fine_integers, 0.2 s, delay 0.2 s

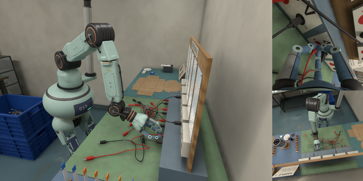R 607 27 53, 83 29 -47, 50 -75 43, 2, tips 0 -11 146, 1 2 141, -11 9 146. Base. Camera 860 -543 556, -52 75 -40, 82 57 -1
60681,2672,5292,23838,10778,15724,223,0,-1091,14605,144,161,14080,-1125,878,14630,0,0,0

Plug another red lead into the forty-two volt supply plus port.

61086,2724,5112,23809,10791,15739,2007,0,1309,13105,-1756,-939,12480,1875,-1022,12230,20,8,3
